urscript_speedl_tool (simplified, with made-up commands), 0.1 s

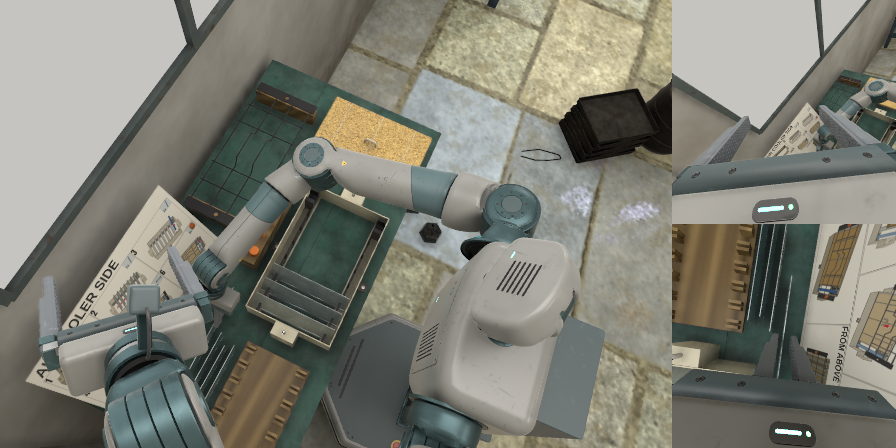R -228 1380 253, -12 96 -27, -91 0 41, 21. L -221 613 166, -43 61 66, 90 24 36, 128. Base. Camera 1460, 7 93 36, 100 -7 0

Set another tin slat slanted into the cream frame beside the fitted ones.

right: speedl(in_tool([0.000, 0.001, 0.022, 0.00, 0.00, 0.00]), a=5)
right: rq_move(213)
left: speedl(in_tool([0.000, 0.000, 0.000, 0.00, 0.00, 0.00]), a=5)
left: rq_move(0)
set_base([0.000, 0.000, 0.00])
